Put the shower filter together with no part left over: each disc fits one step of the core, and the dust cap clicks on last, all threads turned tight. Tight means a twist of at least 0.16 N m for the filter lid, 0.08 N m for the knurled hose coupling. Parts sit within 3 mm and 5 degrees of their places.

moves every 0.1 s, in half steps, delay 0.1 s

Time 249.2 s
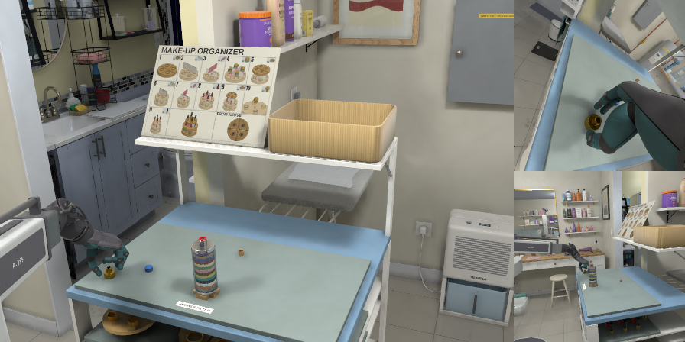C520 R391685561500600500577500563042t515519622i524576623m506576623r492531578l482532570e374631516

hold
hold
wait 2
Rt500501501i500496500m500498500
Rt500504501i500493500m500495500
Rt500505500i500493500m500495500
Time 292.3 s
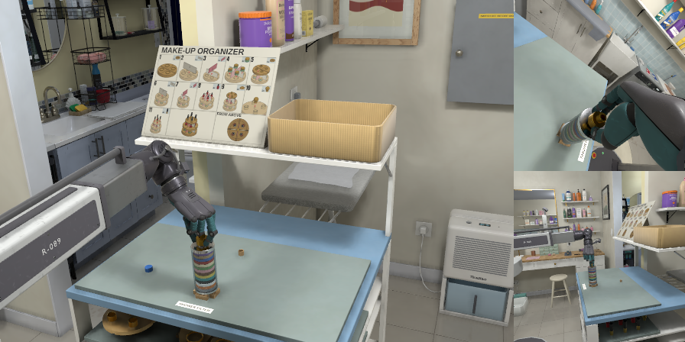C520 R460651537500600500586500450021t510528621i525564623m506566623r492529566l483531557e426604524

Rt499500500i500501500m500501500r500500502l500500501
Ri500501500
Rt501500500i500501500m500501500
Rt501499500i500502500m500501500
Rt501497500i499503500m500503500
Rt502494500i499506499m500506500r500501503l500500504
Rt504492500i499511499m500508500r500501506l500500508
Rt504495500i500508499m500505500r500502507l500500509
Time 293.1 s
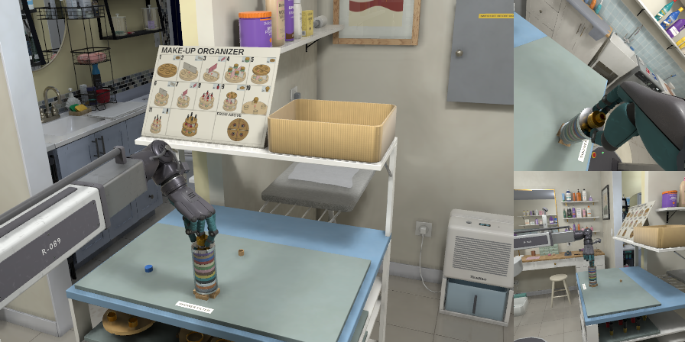C520 R460651537500600500586500449031t510524622i524569624m506571623r492529569l483531559e426603524

Rt503498500i500504499r500501503l500500505
Rt502500500r499501503l500500504
R502500500r499501503
R500478500500498500500
R496454504500494500500l500501502
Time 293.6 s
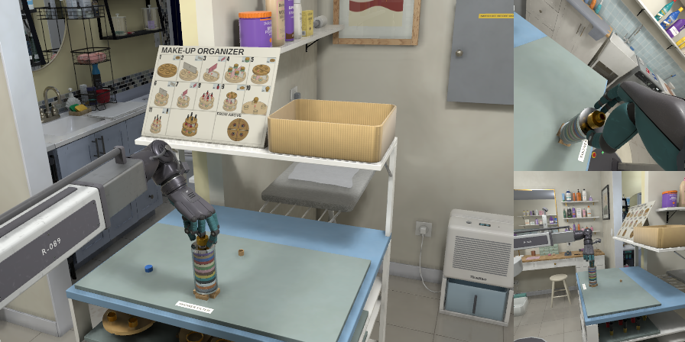C520 R460651537500600500586500449041t514519622i524577623m506576623r491531577l483531568e426603524

R477448517500486500500
R454458535500478500500
R437496546500476500500l500501501
R431538550500476500500
R431562552500478500500l500501502
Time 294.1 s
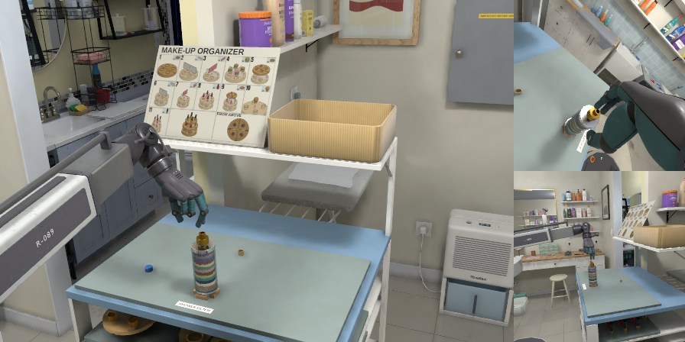C520 R451641544500600500593500462041t514519622i524577623m506576623r491532578l482531569e417595526

R433568550500478500500
R433568550500478502500
R435568548500478502500
R437570548500478502500
R439572546502478502500
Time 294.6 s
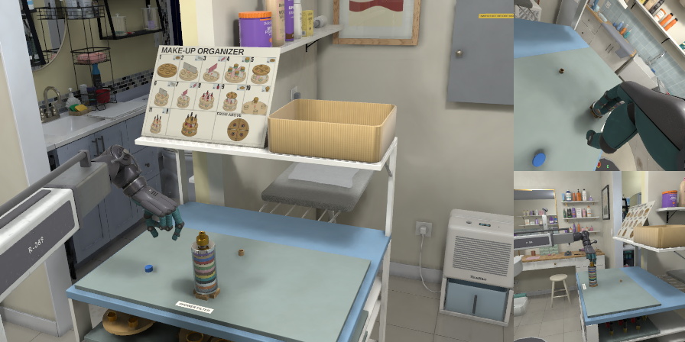C520 R432658557501600500598499482041t514519622i524577623m506576623r491532579l482532570e400609533

R444578541502480502500
R454582535500482500500
R471572522500488500500
R487558511502492502500
R498534504
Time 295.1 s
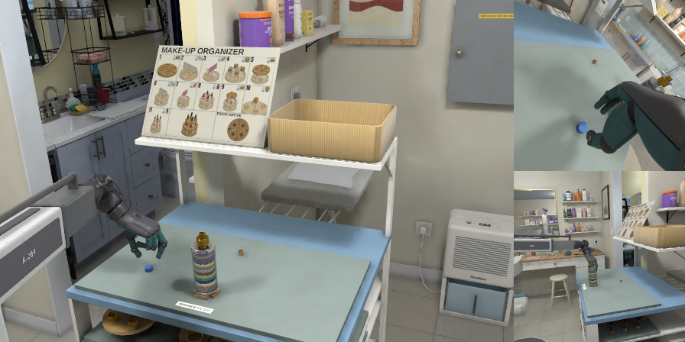C520 R418678566501600499600499499041t514519622i524577623m506576623r491532579l482532570e389626538

hold
R502502500
hold
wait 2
R500512500t501503500i500497500m501496500
R496524500t501502500i499499500m500498499
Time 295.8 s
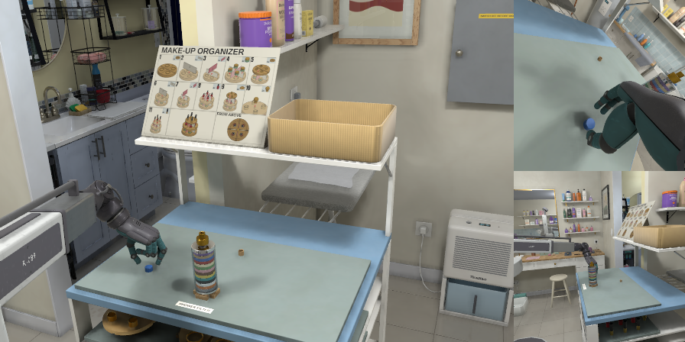C520 R417682567500600501600500501041t514519622i524577623m506576623r491532579l482532570e389629538

R498528500t501513497i499494499m500493498r500499496l500500498
R500526500t500501500i500498500m500499500r500500499l500500501
R502516502t500504500i500498500m500498500l500500501
Rt501512497i499493499m500493498r500499496l501500498
Rt500498501i500500501m500501500r500499500l500501501
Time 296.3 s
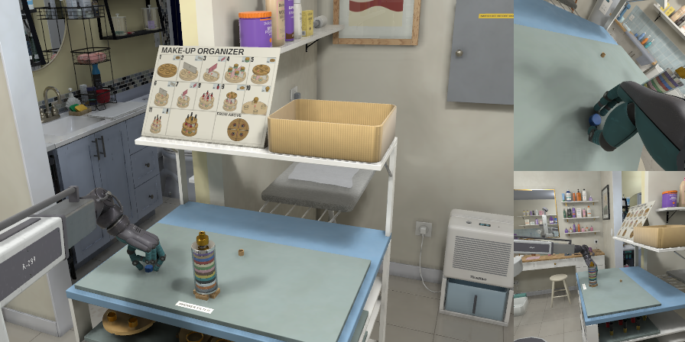C520 R416688567500600500600500501031t515525621i524572623m506571622r491532578l482532570e388634538

Rm500503501
Rr500500501
Rt500502501i500497500m500497501
Rt500505500i500493499
Rt500506500i500490499m500495500
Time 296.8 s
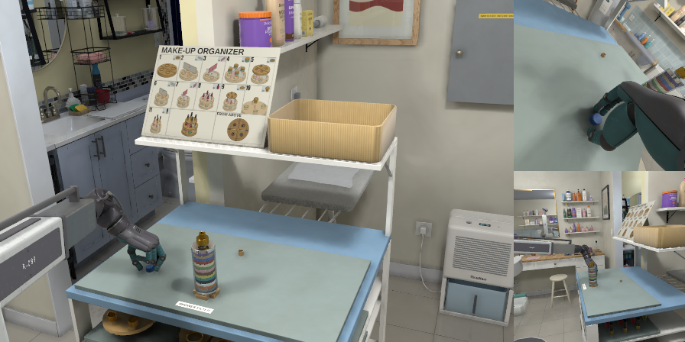C520 R416688567500600500600500501031t515525622i524571624m506571623r491531578l482533570e388634538

Rt500505500m500495500
Rt500504500m500495500
Rt500504500i500497500m500495500
Rt500499500i500497500m500499500
Rt500503499i500501500m500498499
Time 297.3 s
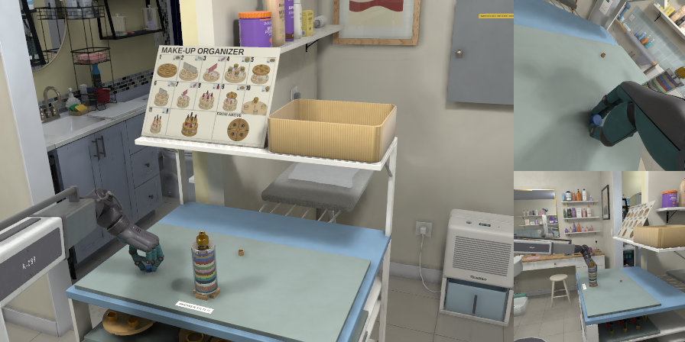C520 R416688567500600501600500501016t515531622i524562623m506564623r491531578l482533570e388634538

Rt501509497i499499500m500496498r500500497l501499499
Rt501514495i499497499m500494497r500499496l502499496
R502502500i499495499r500499496
R502498500i499494498m500492497r500499496l502499496
R502496500t501511497i499494499r500499496l501499496
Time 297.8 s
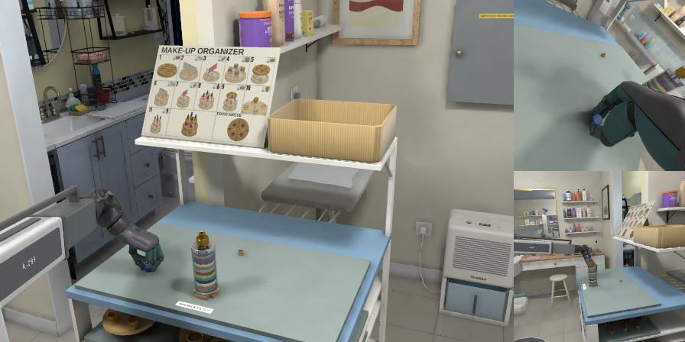C520 R416688567500600501600500501014t515533621i523562623m506564623r491530575l483531567e388634538

R502492500r500499496l501499496
R502490500r500499496l501500496
R502486500t501512496r500499496l501500496
R506478496r500499496
R516464491m499493498r500499496l500500498
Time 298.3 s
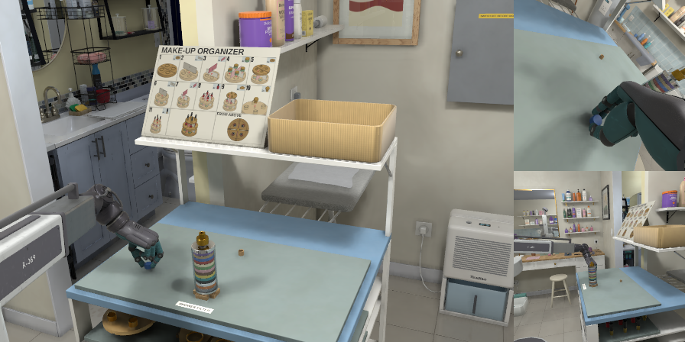C520 R416684567500600501600500501014t515532622i523561623m507563623r491529570l484530560e388631538

R529450480r500500496l500500498
R546438469
R558434461r500500497l500501499
R564436456
R566438456r500500497
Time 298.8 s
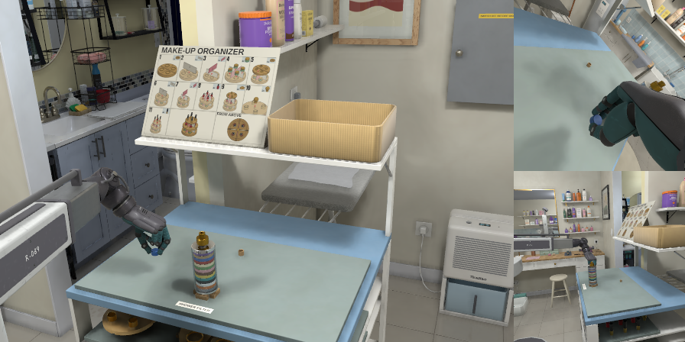C520 R425670561500600501600500501014t515532622i523561623m506563623r492528566l483531557e395619532

R568438456498502500500
R566440456
R566440456
R566440456
R566440456
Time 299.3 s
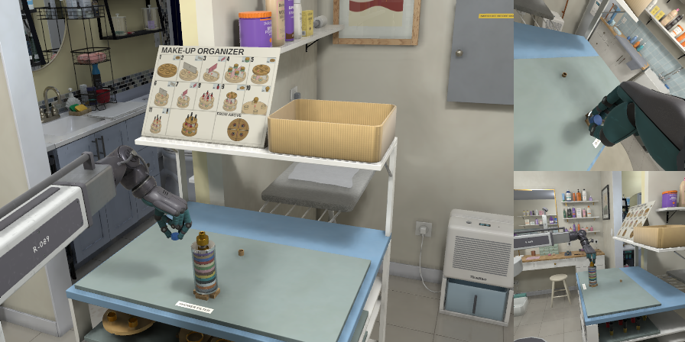C520 R443652549499600500600501500014t515532622i523561623m506563623r492528564l483531556e410604521

R566444456
R564454458500502498500
R550480467
R529514482
R514528493
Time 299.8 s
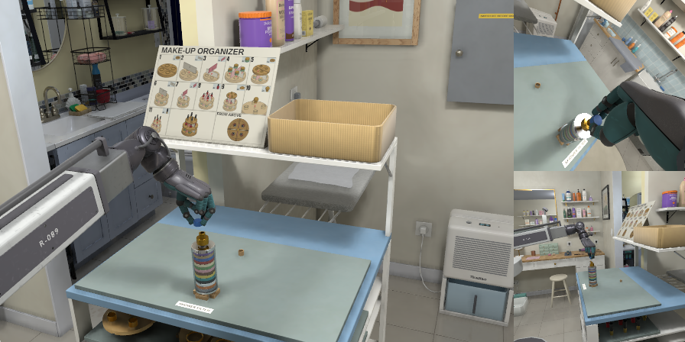C520 R459639538500600500600500499014t515532622i523561623m506563623r492528564l483531556e422593511

R506520500
hold
hold
hold
R500508502
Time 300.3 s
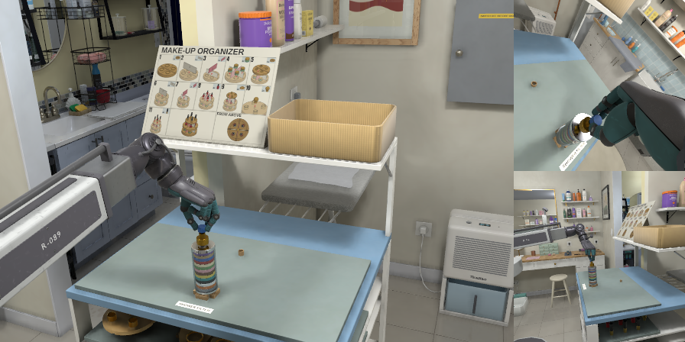C520 R461642537500600500600500499014t515532622i523561623m506563623r492528564l483531556e423596511

R500514504t500512496
R502514502
R502512500
R502510500
hold
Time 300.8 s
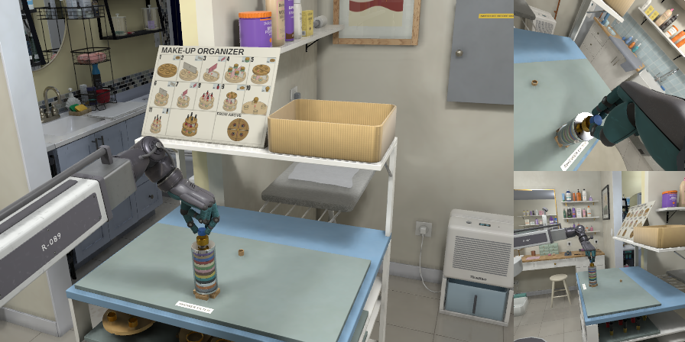C520 R460645538500600500600500499014t515533622i523561623m506563623r492528564l483531556e423598511

hold
hold
R502508502
R502514502
R502512500
hold
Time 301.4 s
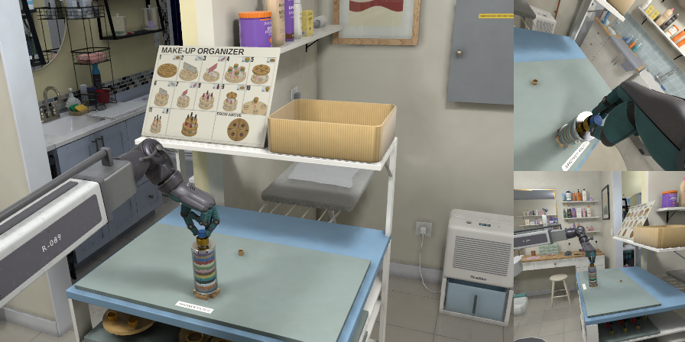C520 R460646538500600500600500499014t514533622i523561622m506563623r492528564l483531556e423599511

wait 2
Rt500506498i500498499m500496498r500500499
Rt500501500i500501500m500501500r500500499
Rt500499500r499500500
Rm500501500r499500500
Rt500499500i500501500m500501500r500500499
Ri500502500m500501500r501500500l500500501
Rt500495500i500509501m500505500r500500501
Rt500494500i500507500m500505500r500501505l500499505
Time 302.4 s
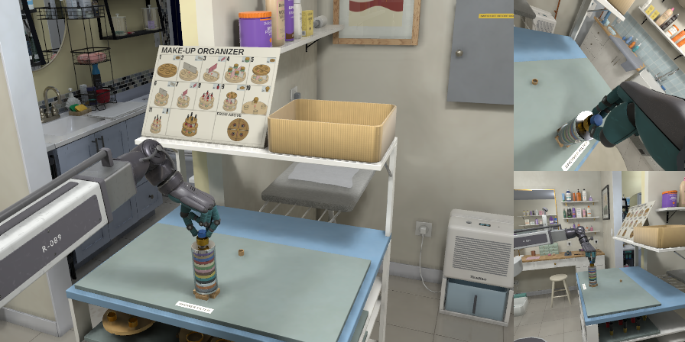C520 R460646538500600500600500499018t514530622i523563623m506565623r492528565l483531556e423600511

Rt501496500r500501505l500499508
Rl500500506
Rr499502505l500500506
Rr499502505l500502507
R502496502m501500500r499502504
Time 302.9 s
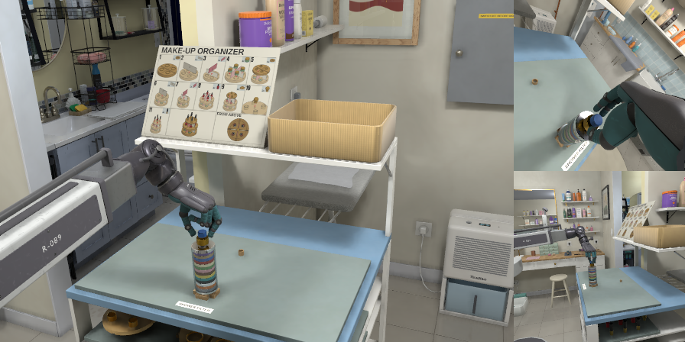C520 R460646538500600500600500499029t515525622i523570623m506570623r492530572l482531564e423600511

R502484502r500501503
R498480498l500501502
R494482494r500500501l500501502
R485488491
R479496489
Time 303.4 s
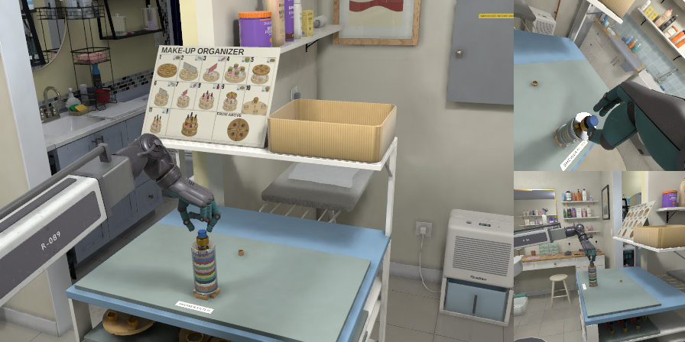C520 R459642537500600500600500499029t515525622i523570623m507570623r491532578l482532570e423596510

R479504489
R483510489
R490510493
hold
hold
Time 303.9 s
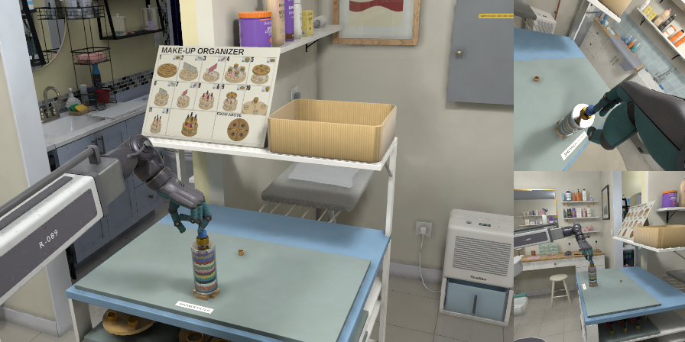C520 R454642534500600500600500499029t515525622i523570623m507570623r491532578l482533570e418596507

hold
R502508500
R502512500
R502514502
R502514502
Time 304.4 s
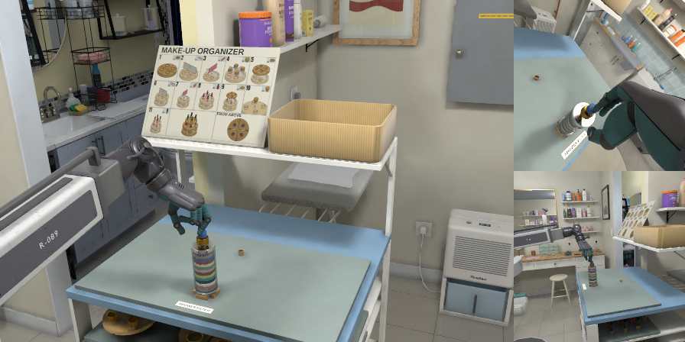C520 R454643534500600500600500499029t515525622i523569623m507570623r491532578l482533570e418597507

R502518502
R502522502
R502524502
R502524502i501501501
Ri501502501
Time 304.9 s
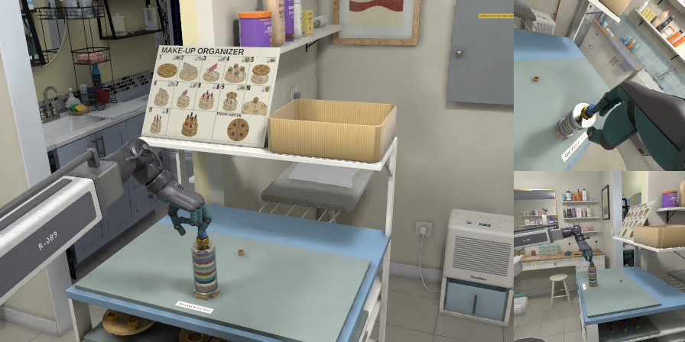C520 R455644534502600501600498499028t515525622i523568623m507570623r491532578l482533570e418598507

hold
hold
R500510502i501504500
R502498502
R510492505i501504500
R518488507i500501500
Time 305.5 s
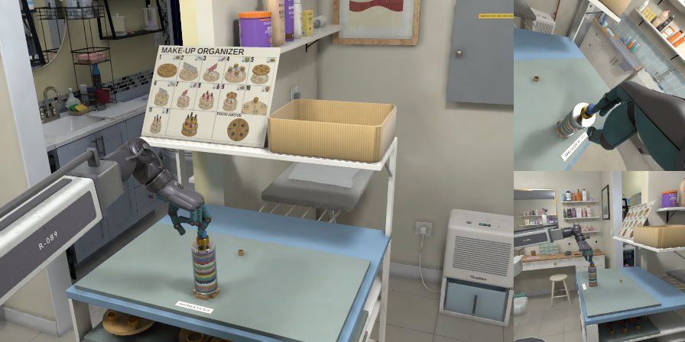C520 R455643534501600501600499499029t515525622i524570623m507570623r491532578l482533570e418598507

R525492511i500499500
R527500514i499498500
R521512513
R512522507
R506526502
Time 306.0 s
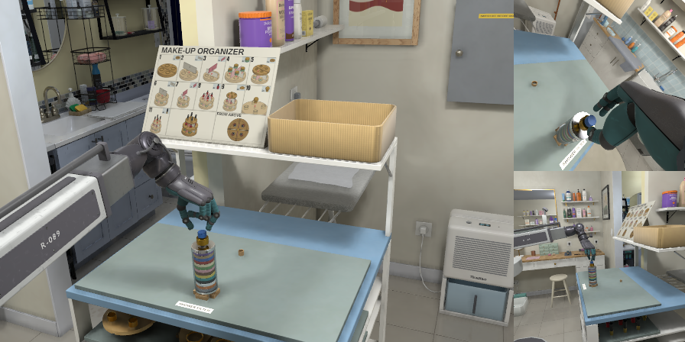C520 R460642537500600500600500499029t515525622i524570623m507570623r491532578l482533570e423596510

R504524500
R502516500
hold
hold
hold
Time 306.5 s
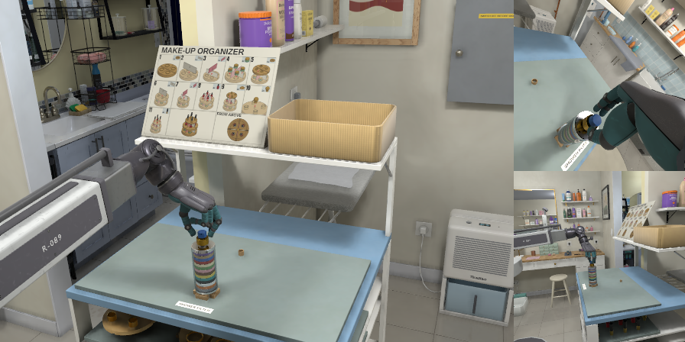C520 R460646537500600500600500499029t515525622i523570623m507570623r491532578l482533570e423599511

Rt500504500i500495500m500495500
Rt500506500i500494500m500494500
Ri500493500m500494500
Rt500505500i500493499m500494500
Rt500505500i500494499m500494500
Rt500502499i500499500m500498499
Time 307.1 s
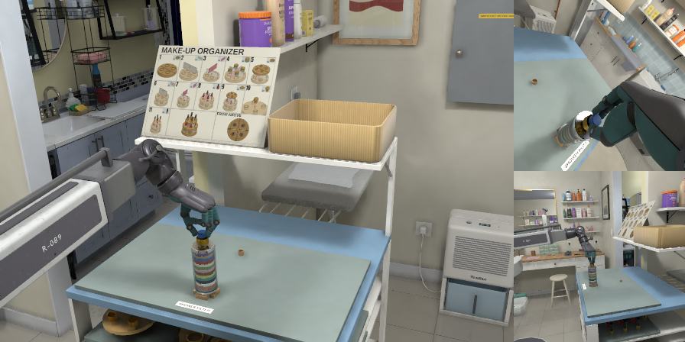C520 R460646537500600500600500499016t515530623i524562623m507563624r491532578l482533570e423599510

Rt500507497i500498500m499497498r500499498l501500499
Rt501512495i499496499m499495497r500499496l501499497
Rt501513495i499494498m499493497l502499496
Rt501512496r500499496l502499496
Rr500499496l502500496
R502498500i499494499r500499496l501499496
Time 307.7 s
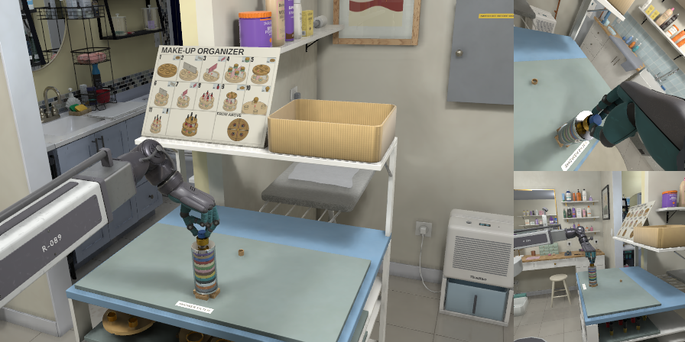C520 R460646537500600500600500499014t515532622i524561622m506562623r491531574l483531565e423599511

Rr500499496l501499496
Rr500499496l501499496
Rr500499496
Rr500499496l500500498
Rr500500496l500501498
Rr500500496
R502504500
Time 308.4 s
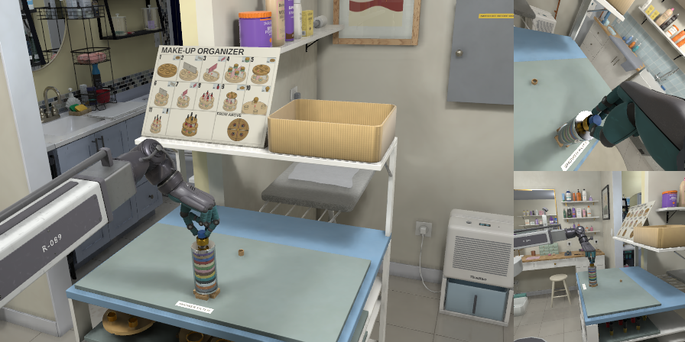C520 R460646537500600500600500499014t515532622i524561623m506562623r492529567l483531558e423599510

R502506500r500500496
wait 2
Rt500506498i499497499m500497499r500500499
Rt500499500i500501500m500501500r500500501
hold
Rm500501500
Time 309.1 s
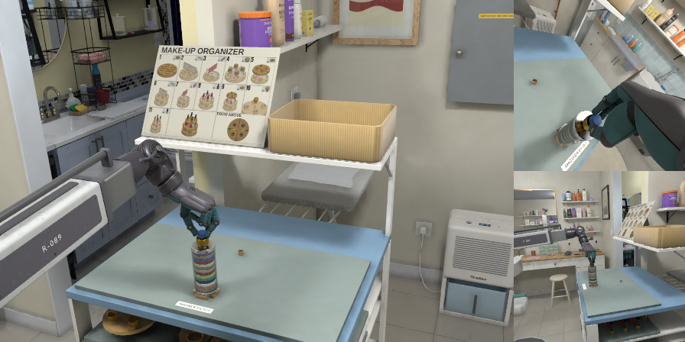C520 R460646537500600500600500499016t515531622i524561623m506562623r492529565l483531557e423600510

Rt500499500i500501500m500501500
Rm500501500
Rt500495500i500505501m500505500l500500501
Rt500492500i500509500m500508500r500501506l500500502
Rt500490500i500511500m500510500r499501507l499500508
Rt500490500i500512500m500511500r499501505l500500506
Rt500492500i500509499m500509500r499502506l500501509
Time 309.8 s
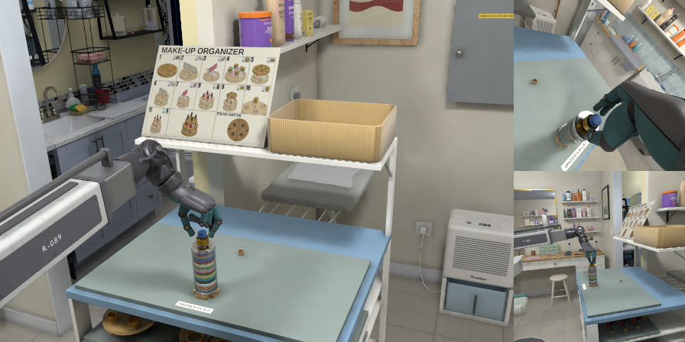C520 R460646537500600500600500499037t515521622i524573624m506573623r492530572l483531562e423600510

Ri500505499r500501503l500500505
Rt500498500r500501503l500500504
Rr500500502l500501502
R502492502l500501502
R502472500r500500501l500501502
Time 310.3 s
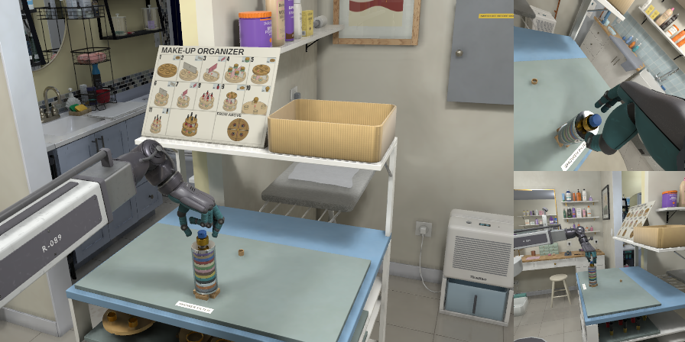C520 R460646537500600500600500499050t515515622i524580623m506580623r491531577l482531568e423600510

R498452494l500501502
R491434484
R484432473
R478440461
R476454459l500500501
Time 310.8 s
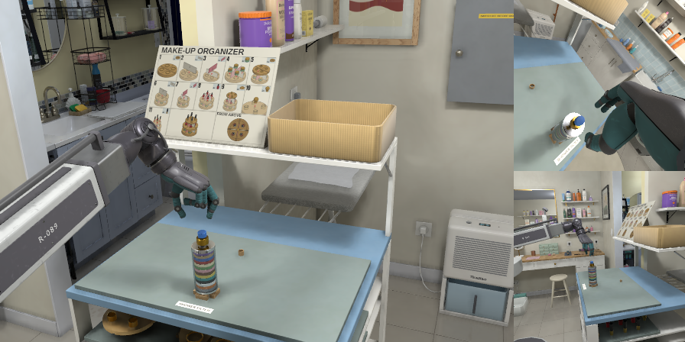C520 R458630533500600500600500499050t515515622i524580623m506580623r491531579l482532570e421588507

R480468467
R489482481
R498496492
hold
R502504502
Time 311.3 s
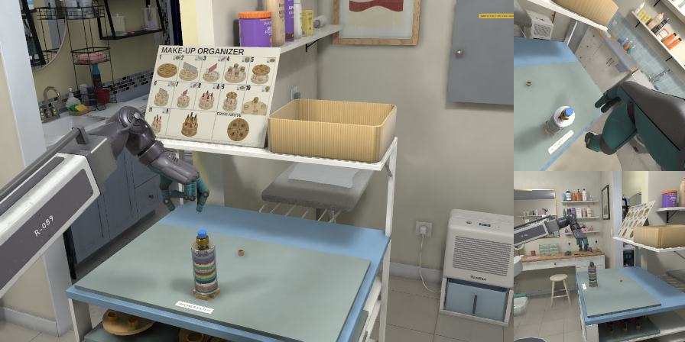C520 R454624527500600500600500499050t515515622i524580623m506580623r491531579l482532570e417582500

hold
hold
hold
hold
hold
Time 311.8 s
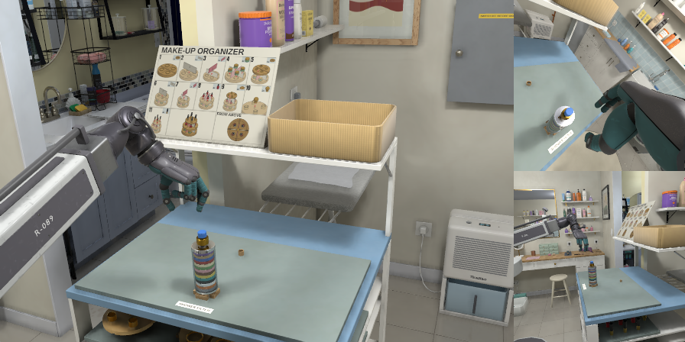C520 R454624527500600500600500499050t515515622i524580623m506580623r491531579l482532570e417582501

hold
hold
hold
hold
hold
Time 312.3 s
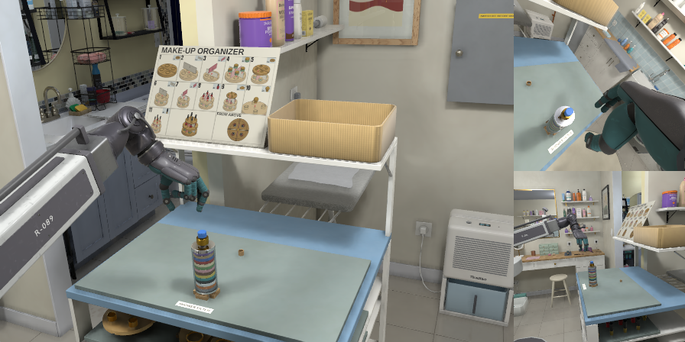C520 R454624527500600500600500499050t515515622i524580623m506580623r491531579l482532570e417582501

done
